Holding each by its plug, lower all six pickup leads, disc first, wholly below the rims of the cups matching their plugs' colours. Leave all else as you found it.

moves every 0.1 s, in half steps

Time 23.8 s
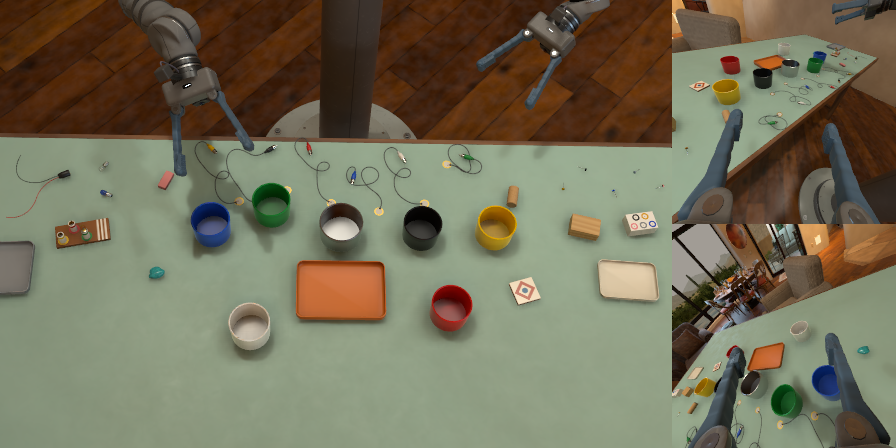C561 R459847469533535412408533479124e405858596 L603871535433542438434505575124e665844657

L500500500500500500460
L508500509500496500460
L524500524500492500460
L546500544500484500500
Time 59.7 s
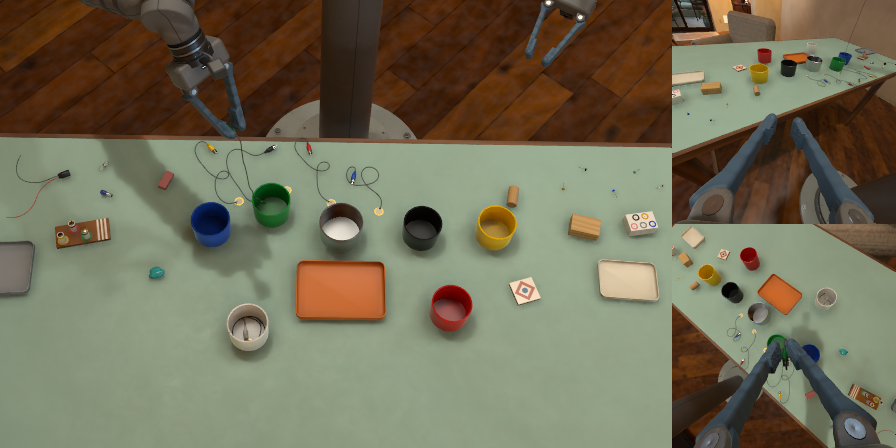C561 R470827472537587467433500426009e394805549 L624871554450542424418505557023e667814681

R572544466
R581544485
R584546512
R581546535
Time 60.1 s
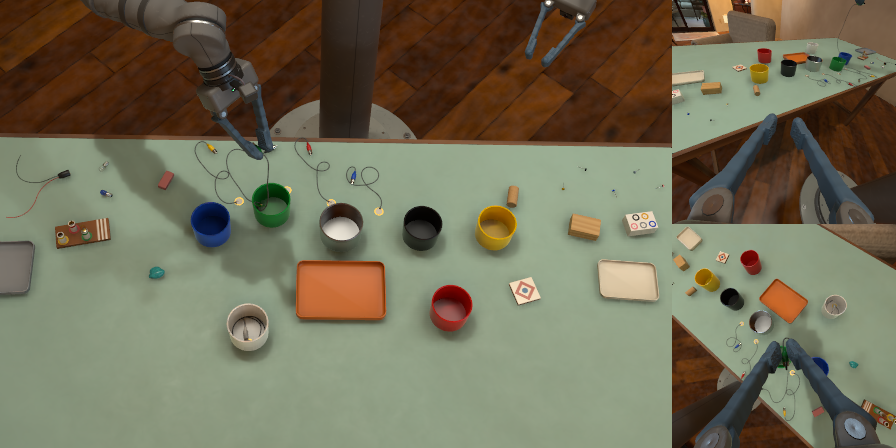C561 R483835468536587467433500426009e398801542 L624871554450542424418505557023e667814681

R567542558
R549538574
R523536587
R498536592e471540551
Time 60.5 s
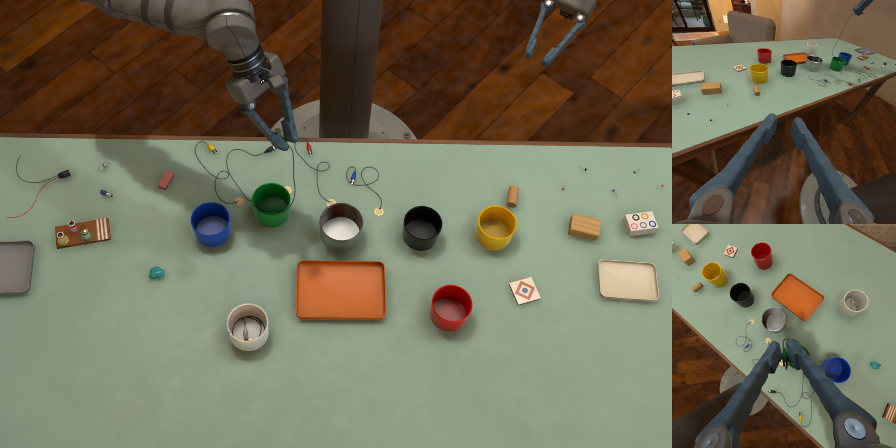C561 R492842479536587466433499426009e398801543 L624871554450542424418505557023e667814681

R468536589
R446534577
R423536558501500499500
R408538536501500499500
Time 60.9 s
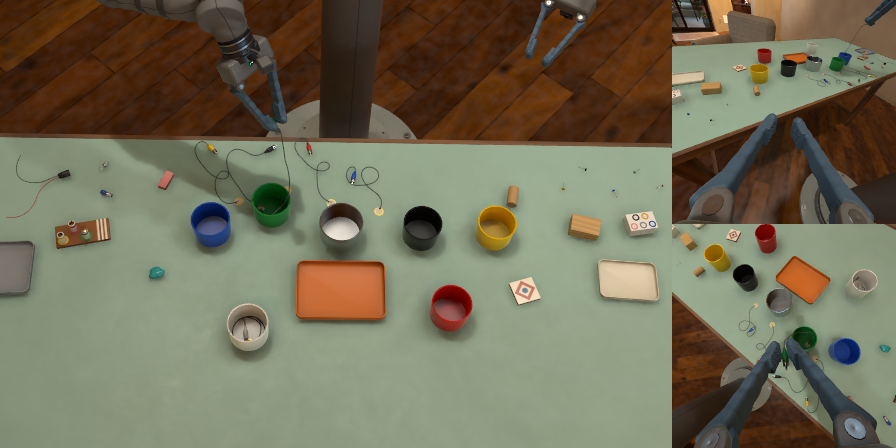C561 R484848493537586465432499426009e391812558 L624871554450542424418505557023e667814681

R398538504499500496500e481576615
R396540476496500496500e492570597
R405540441493500493500e502556558
R426542413493500493500e505534514
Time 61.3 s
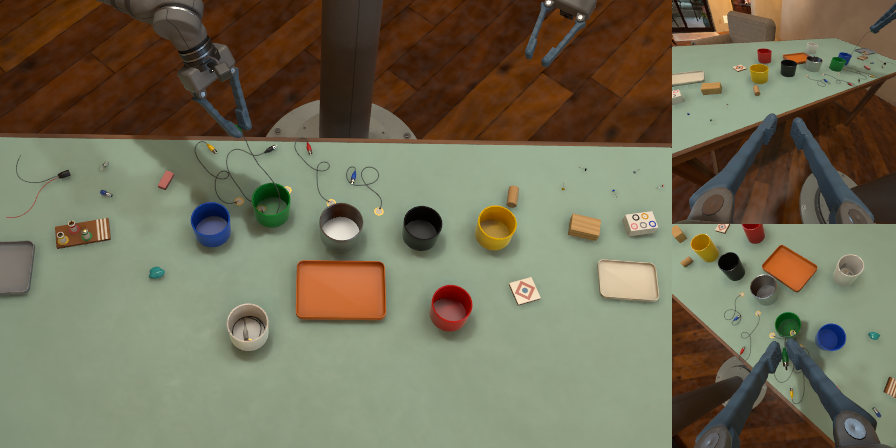C561 R467855491540584464432500426009e389824575 L624871554450542424418505557023e667814681

R459540388493500493500e509508465
R497540375492500494500e511486430
R549530385490500493500e514462406
R593518409490502493500e516430399
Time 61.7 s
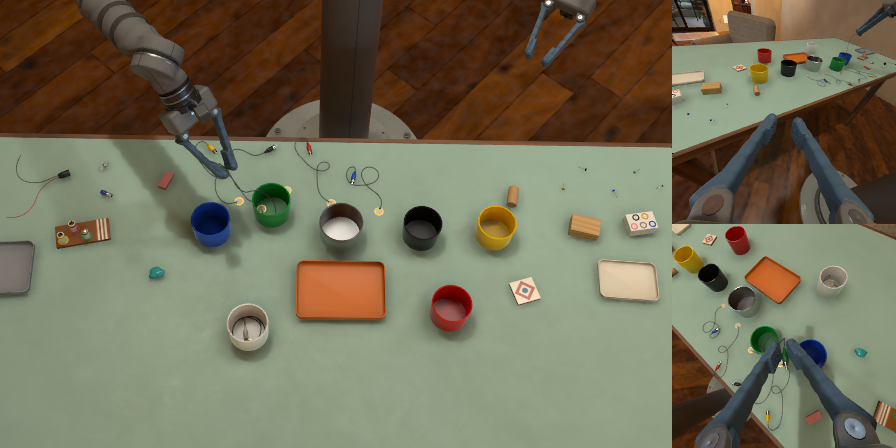C561 R464862471544581461433501426009e391823566 L624871554450542424418505557023e667814681

R622506458490502493500e515416413
R630502508492502494500e513424434
R611500558
R582500593496500496500
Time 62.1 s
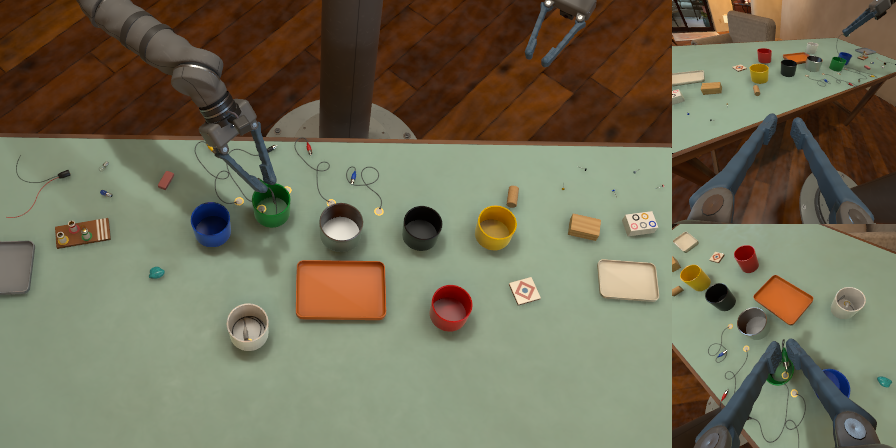C561 R484863469546578457432500427009e393811553 L624871554450542424418505557023e667814681

R532500606
R490504601
R453514576e474548605
R433524545e481546604
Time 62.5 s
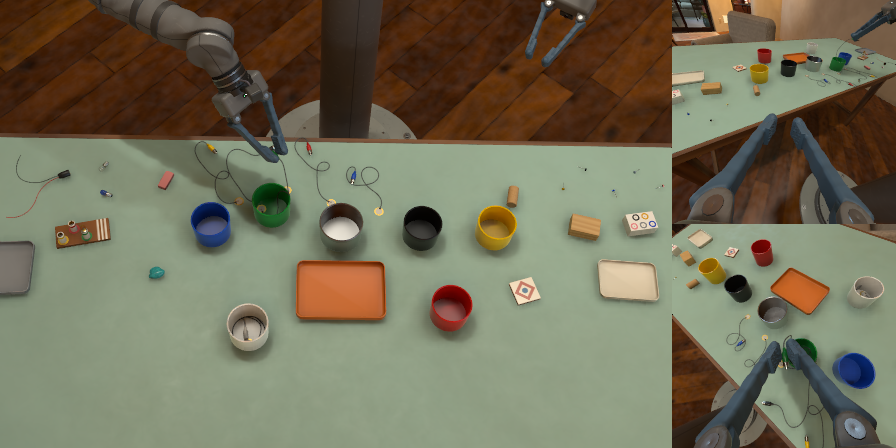C561 R486864485547576456432499427009e389816566 L624871554450542424418505557023e667814681

R430530510e490536575
R437532482e496518539
R463534463503498503500e500500492
R486536456505500506500e506484454
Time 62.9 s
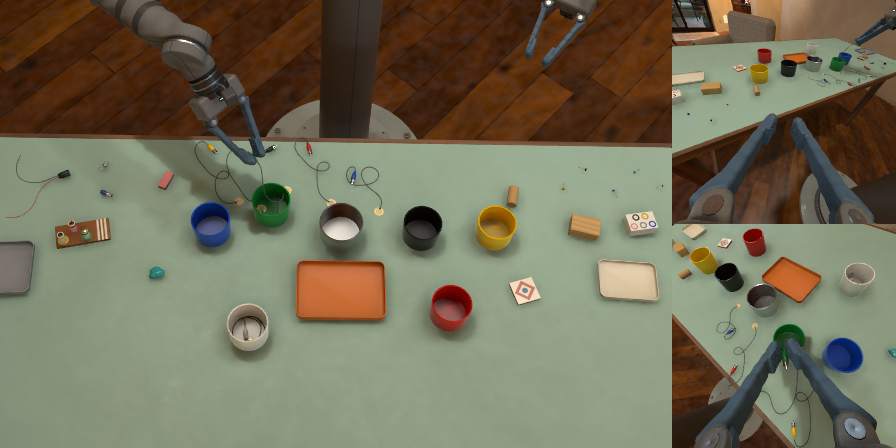C561 R475869485547577456432500426009e388820575 L624871554450542424418505557023e667814681

R507540458509500510500
R520548465514500515500
R529560473516500518500e526436389
R536570477516500520500e538432381
